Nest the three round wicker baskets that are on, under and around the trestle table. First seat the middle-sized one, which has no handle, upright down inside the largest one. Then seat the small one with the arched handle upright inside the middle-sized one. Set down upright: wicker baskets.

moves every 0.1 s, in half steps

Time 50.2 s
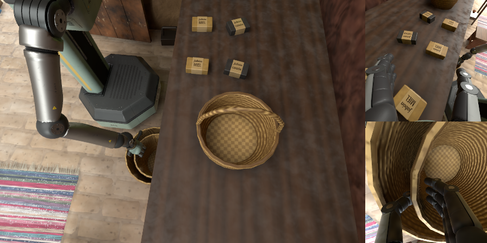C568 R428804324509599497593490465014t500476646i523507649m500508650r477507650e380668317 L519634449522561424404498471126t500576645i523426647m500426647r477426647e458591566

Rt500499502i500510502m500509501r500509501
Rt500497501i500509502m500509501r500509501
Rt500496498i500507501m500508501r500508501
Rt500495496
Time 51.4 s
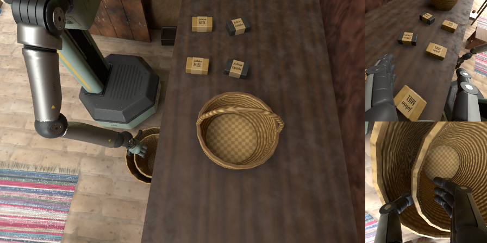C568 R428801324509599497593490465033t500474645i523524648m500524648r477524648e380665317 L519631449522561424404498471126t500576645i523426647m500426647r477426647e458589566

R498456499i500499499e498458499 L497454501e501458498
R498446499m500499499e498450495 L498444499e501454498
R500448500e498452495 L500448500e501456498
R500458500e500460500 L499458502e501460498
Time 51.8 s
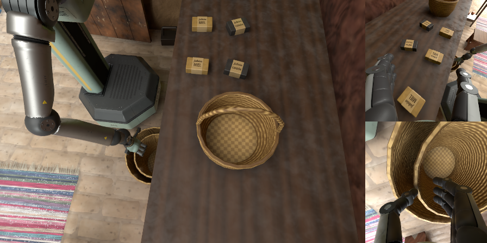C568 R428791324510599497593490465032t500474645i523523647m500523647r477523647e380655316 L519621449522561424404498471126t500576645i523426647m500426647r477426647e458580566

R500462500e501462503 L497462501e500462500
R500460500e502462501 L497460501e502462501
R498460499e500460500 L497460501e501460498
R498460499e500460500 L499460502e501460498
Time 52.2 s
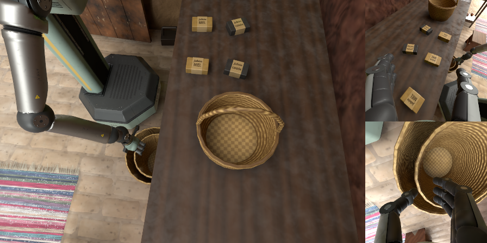C568 R428782324510599497593490465032t500474645i523523647m500523647r477523647e380647316 L519612449522561424404498471126t500576645i523426647m500426647r477426647e458571566

R500460500e502462501 L497460501e503462499
R500460500e501462503 L497460501e503462499
R499458502e499460502 L497458501e503458499
R497458501e500460500 L499458502e501458498
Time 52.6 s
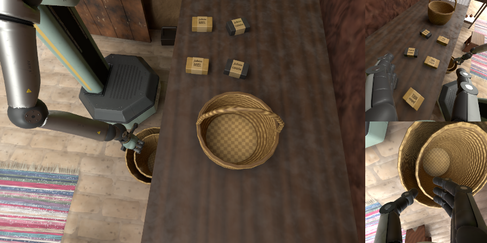C568 R428773324509599497593490465032t500474645i523523647m500523647r477523647e380638316 L519603449522561424404498471126t500576645i523426647m500426647r477426647e458562566

R500464500e503464503 L498464499e503462499
R500478500e504476508 L498476499e503470499
R500490500e502490507
Re501498503
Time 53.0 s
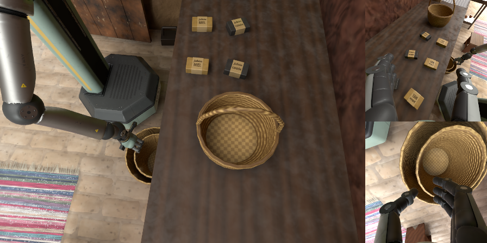C568 R428769324509599497593490465032t500474645i523523647m500523647r477523647e380633317 L519599449522561424404498471126t500576645i523426647m500426647r477426647e458556566

hold
hold
R502478501498498493500t500499500i500503500m500503500r500503500
R504456499494494485500t500495500i500507500m500507500r500507500
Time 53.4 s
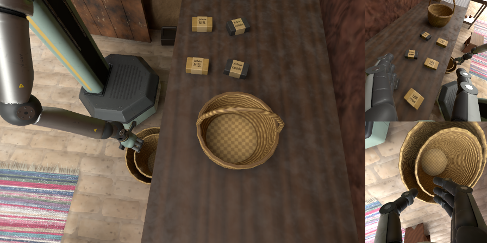C568 R428766323513599496593486467033t500473645i523524647m500524647r477524647e379631316 L519599449522561424404498471126t500576645i523426647m500426647r477426647e458556566

R508434496494490481500t500492500i500509500m500510500r500510500
R513420494493488477500t500490500i500511500m500511500r500511500
R516408491493486472500t500490500i500509500m500509500r500509500
R517398489495484471500t500493500
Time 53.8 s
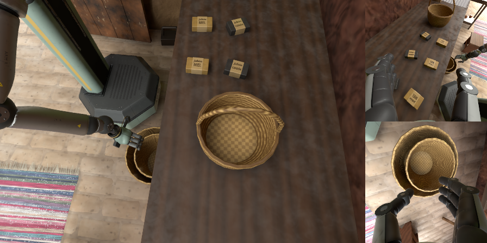C568 R431751322529596492592471475053t500464645i523535647m500535647r477535647e374616307 L519599449522561424404498471126t500576645i523426647m500426647r477426647e458556566

R518394489497480472500
R519392488497478472500
R518396485498478474500r500501500
R518396485500476477500
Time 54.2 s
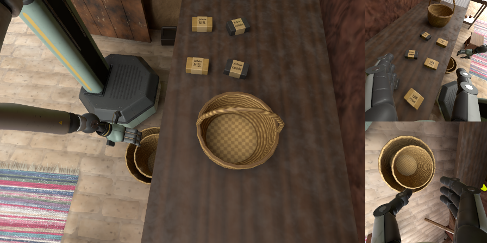C568 R437725318549587498587451492059t500461645i523537647m500537647r477537647e377595299 L519599449522561424404498471126t500576645i523426647m500426647r477426647e458556566

R519394483499474478500
R519396481500474481500
R517394481501472484500
R518396479501470485500
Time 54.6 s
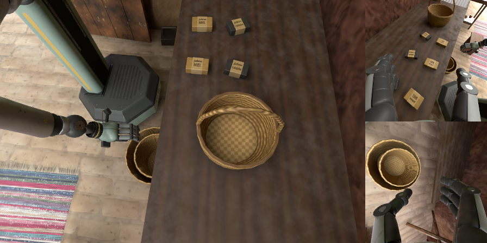C568 R441702315559580509579440509059t500460645i523537647m500537647r477538647e389573296 L519599449522561424404498471126t500576645i523426647m500426647r477426647e458556566

R520394477502468488500
R520394477501466490500
R519396475500464494500
R519398475499464496500
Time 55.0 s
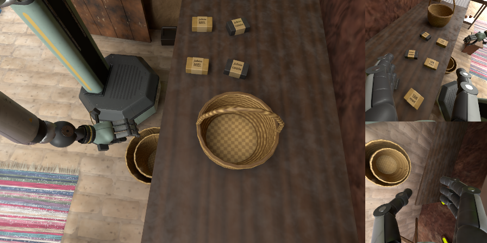C568 R446679310559577525571436528059t500460645i523537647m500537647r477538647e402551300 L519599449522561424404498471126t500576645i523426647m500426647r477426647e458556566

R524398474499464497500
R528398474500464500500
R536400474500468500500e528432541
R544400477498470499500e524442540
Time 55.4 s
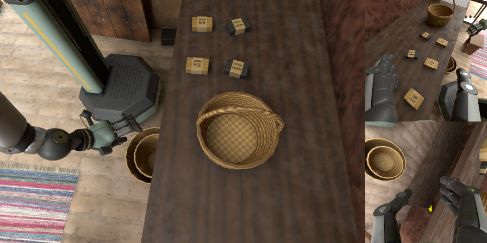C568 R453657305551577539562436546059t500460645i523537647m500537647r477538647e409534309 L519599449522561424404498471126t500576645i523426647m500426647r477426647e458556566

R551406480498472499500e517452536
R558408480498474499500e511462529
R562412481500478500500e507470523
R565416482499480502500e505480516
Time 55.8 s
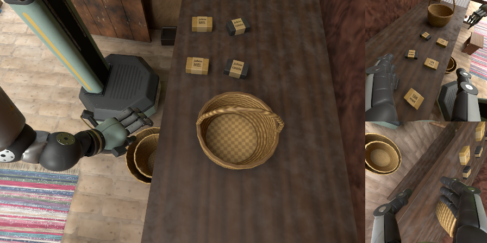C568 R466638301543577547552437557059t500460645i523537647m500537647r477538647e412525316 L519599449522561424404498471126t500576645i523426647m500426647r477426647e458556566

R569420484497482501500e504488512
R573420485498484499500e504496506
R577422484498486499500e507504498
R577426484497488501500e509512492
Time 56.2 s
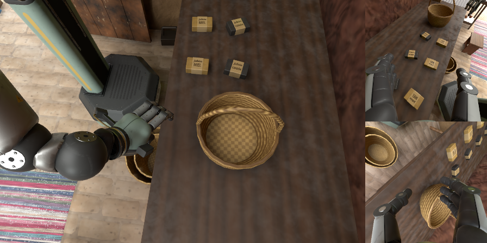C568 R482621297536579550546438564059t500460645i523537647m500537647r477538647e413523318 L519599449522561424404498471126t500576645i523426647m500426647r477426647e458556566

R579430487497490501500e513520487
R582432488497492501500e520528486
R584434489497492501500e527538482
R584436489498494499500e534546482
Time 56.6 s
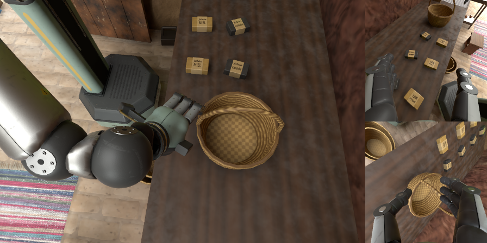C568 R501606294531580551542440568059t500460645i523537647m500537647r477538647e417529315 L519599449522561424404498471126t500576645i523426647m500426647r477426647e458556566

R588436490498494499500e544552483
R585440491497496501500e556558490
R581444492497496501500e565560497
R572452493e570560507
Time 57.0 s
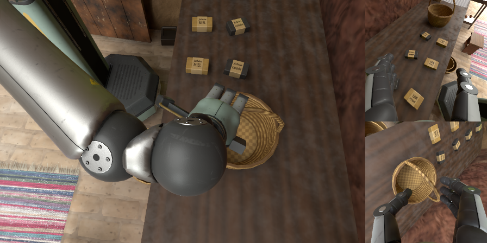C568 R519594291528581551541442570059t500460645i523537647m500537647r477538647e428540313 L519599449522561424404498471126t500576645i523426647m500426647r477426647e458556567

R556460496
R543468498498500499500 L497498503
R532474500498498499500
R523482501
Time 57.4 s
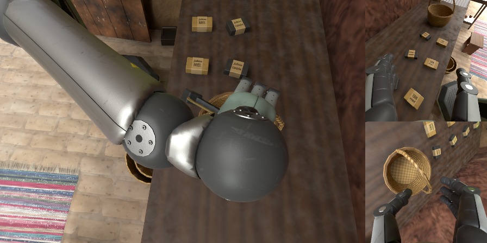C568 R528588290528582551540442571059t500460645i523537647m500537647r477538647e441550316 L519599449522561424404498471126t500576645i523426647m500426647r477426647e458556567

R512490502
hold
hold
R494498504
